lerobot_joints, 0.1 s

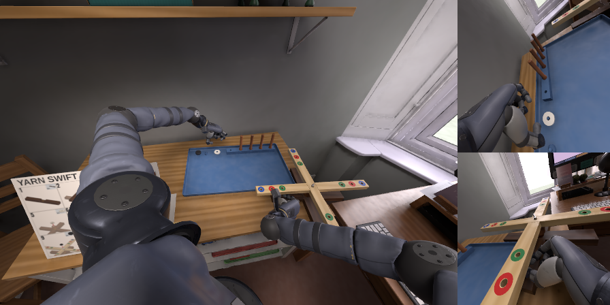R joints 75 -12 -130 83 -164 81 13, 522 147 34, 55 58 -60, 74 -68 1, 1, tips 19 34 124, 17 56 124, 6 44 73, -10 41 65, -21 39 58. L joints 70 81 -93 71 121 -37 -43, 512 578 89, 0 0 -100, -96 26 0, 29, tips 16 -16 107, 16 -77 107, 6 -43 74, -10 -41 66, -22 -39 60. Torso joints 703. Base. Head 46 44. Camera 104 59 639, 50 52 -69, 72 -69 0
{"right_j1.pos": 75.1, "right_j2.pos": -11.7, "right_j3.pos": -130.1, "right_j4.pos": 83.0, "right_j5.pos": -164.3, "right_j6.pos": 80.9, "right_j7.pos": 12.9, "right_grip.pos": 1, "right_thumb_x.pos": 18.7, "right_thumb_y.pos": 33.8, "right_thumb_z.pos": 123.6, "right_index_x.pos": 17.1, "right_index_y.pos": 56.1, "right_index_z.pos": 123.9, "right_middle_x.pos": 6.5, "right_middle_y.pos": 43.7, "right_middle_z.pos": 73.0, "right_ring_x.pos": -9.6, "right_ring_y.pos": 40.8, "right_ring_z.pos": 65.1, "right_little_x.pos": -21.3, "right_little_y.pos": 39.1, "right_little_z.pos": 58.3, "left_j1.pos": 70.3, "left_j2.pos": 80.7, "left_j3.pos": -92.8, "left_j4.pos": 70.7, "left_j5.pos": 121.0, "left_j6.pos": -36.9, "left_j7.pos": -43.0, "left_grip.pos": 30, "left_thumb_x.pos": 16.1, "left_thumb_y.pos": -16.4, "left_thumb_z.pos": 106.9, "left_index_x.pos": 16.0, "left_index_y.pos": -77.1, "left_index_z.pos": 107.5, "left_middle_x.pos": 6.0, "left_middle_y.pos": -43.4, "left_middle_z.pos": 74.1, "left_ring_x.pos": -10.2, "left_ring_y.pos": -40.6, "left_ring_z.pos": 66.1, "left_little_x.pos": -21.7, "left_little_y.pos": -39.1, "left_little_z.pos": 59.7, "t1.pos": 702.9, "forward.pos": 0.0, "left.pos": 0.0, "turn_left.pos": 0.0, "pan.pos": 46.0, "tilt.pos": 43.7}

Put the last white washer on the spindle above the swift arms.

{"right_j1.pos": 74.3, "right_j2.pos": -12.0, "right_j3.pos": -130.4, "right_j4.pos": 81.8, "right_j5.pos": -163.7, "right_j6.pos": 79.6, "right_j7.pos": 12.4, "right_grip.pos": 6, "right_thumb_x.pos": 15.3, "right_thumb_y.pos": 32.2, "right_thumb_z.pos": 124.2, "right_index_x.pos": 15.0, "right_index_y.pos": 61.3, "right_index_z.pos": 125.5, "right_middle_x.pos": 6.5, "right_middle_y.pos": 43.7, "right_middle_z.pos": 72.6, "right_ring_x.pos": -9.7, "right_ring_y.pos": 40.8, "right_ring_z.pos": 65.3, "right_little_x.pos": -20.8, "right_little_y.pos": 39.1, "right_little_z.pos": 58.0, "left_j1.pos": 69.1, "left_j2.pos": 79.9, "left_j3.pos": -92.8, "left_j4.pos": 69.3, "left_j5.pos": 122.3, "left_j6.pos": -36.1, "left_j7.pos": -44.0, "left_grip.pos": 30, "left_thumb_x.pos": 16.2, "left_thumb_y.pos": -17.0, "left_thumb_z.pos": 106.8, "left_index_x.pos": 16.6, "left_index_y.pos": -77.0, "left_index_z.pos": 107.3, "left_middle_x.pos": 6.0, "left_middle_y.pos": -43.4, "left_middle_z.pos": 73.5, "left_ring_x.pos": -10.3, "left_ring_y.pos": -40.6, "left_ring_z.pos": 65.4, "left_little_x.pos": -21.4, "left_little_y.pos": -39.2, "left_little_z.pos": 59.8, "t1.pos": 702.2, "forward.pos": 0.0, "left.pos": 0.0, "turn_left.pos": 0.0, "pan.pos": 46.0, "tilt.pos": 43.7}
